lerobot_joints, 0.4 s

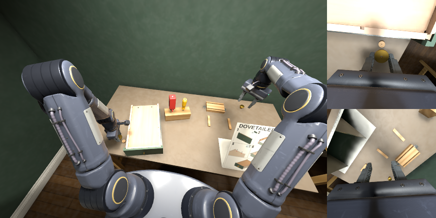R joints 0 38 -18 61 -9 77 33, 568 -357 1082, 0 0 -100, 71 71 0, 50. L joints 3 31 -30 122 -7 20 82, 338 351 877, 0 0 -100, -97 -24 0, 36. Torso joints 574. Base. Camera 48 13 1582, 62 11 -78, 17 -99 0
{"right_j1.pos": 0.0, "right_j2.pos": 37.9, "right_j3.pos": -17.9, "right_j4.pos": 61.5, "right_j5.pos": -8.6, "right_j6.pos": 77.1, "right_j7.pos": 32.7, "right_grip.pos": 46, "left_j1.pos": 3.2, "left_j2.pos": 31.4, "left_j3.pos": -30.2, "left_j4.pos": 122.2, "left_j5.pos": -7.3, "left_j6.pos": 20.4, "left_j7.pos": 82.3, "left_grip.pos": 33, "t1.pos": 574.2, "forward.pos": 0.0, "left.pos": 0.0, "turn_left.pos": 0.0}

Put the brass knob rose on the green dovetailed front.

{"right_j1.pos": 0.0, "right_j2.pos": 38.0, "right_j3.pos": -17.9, "right_j4.pos": 61.4, "right_j5.pos": -8.6, "right_j6.pos": 77.1, "right_j7.pos": 32.7, "right_grip.pos": 46, "left_j1.pos": 3.2, "left_j2.pos": 31.4, "left_j3.pos": -30.2, "left_j4.pos": 122.2, "left_j5.pos": -7.2, "left_j6.pos": 20.4, "left_j7.pos": 82.3, "left_grip.pos": 0, "t1.pos": 574.2, "forward.pos": 11.0, "left.pos": -23.5, "turn_left.pos": 6.5}
